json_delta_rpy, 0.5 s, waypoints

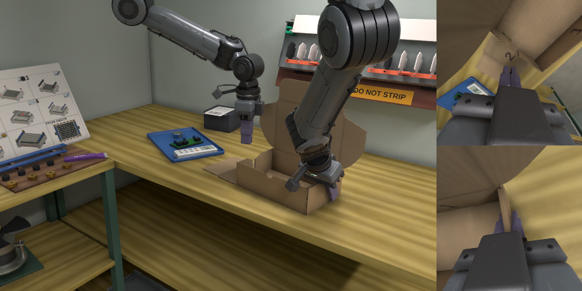R 307 -71 24, 52 13 -84, 23 -97 -1, 13. L 218 183 110, 0 0 -100, -76 -65 1, 4. Base. Camera -419 -751 512, 47 81 -35, 87 -50 0

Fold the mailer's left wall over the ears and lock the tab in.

{"right": {"position": {"x": 0.7, "y": -2.1, "z": -6.1}, "rotation": {"roll": 0.4, "pitch": -1.1, "yaw": 0.0}, "grip": 0.09}, "left": {"position": {"x": -9.5, "y": 39.1, "z": -9.5}, "rotation": {"roll": 0.3, "pitch": -0.4, "yaw": 20.5}, "grip": 0.00}}
